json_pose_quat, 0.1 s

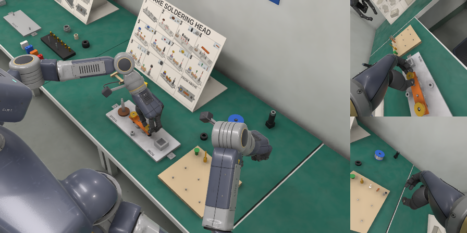R 478 -395 192, 0 0 -100, 97 -26 0, 30, tips 15 24 124, 24 69 125, 6 69 125, -10 40 66, -22 39 59. L 517 -25 57, 0 0 -100, 19 98 0, 18, tips 15 -31 124, 24 -63 125, 6 -64 125, -10 -43 56, -22 -42 51. Base. Camera -175 -587 1097, 56 37 -74, 54 -84 0
{"right": {"position": [0.478, -0.395, 0.192], "rotation": [0.002, -0.793, -0.609, 0.000], "gripper": 0.030, "thumb": [0.015, 0.024, 0.124], "index": [0.024, 0.069, 0.125], "middle": [0.006, 0.069, 0.125], "ring": [-0.010, 0.040, 0.066], "little": [-0.022, 0.039, 0.059]}, "left": {"position": [0.517, -0.025, 0.057], "rotation": [0.002, -0.096, -0.995, -0.001], "gripper": 0.018, "thumb": [0.015, -0.031, 0.124], "index": [0.024, -0.063, 0.125], "middle": [0.006, -0.064, 0.125], "ring": [-0.010, -0.043, 0.056], "little": [-0.022, -0.042, 0.051]}, "base": [0.000, 0.000, 0.000]}

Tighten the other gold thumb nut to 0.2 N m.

{"right": {"thumb": [0.014, 0.024, 0.124], "index": [0.024, 0.070, 0.125], "middle": [0.006, 0.070, 0.125]}, "left": {"position": [0.519, -0.026, 0.058], "rotation": [0.002, -0.314, -0.949, -0.002], "gripper": 0.003, "thumb": [0.013, -0.048, 0.119], "index": [0.022, -0.054, 0.123], "middle": [0.006, -0.057, 0.122], "little": [-0.021, -0.041, 0.052]}}
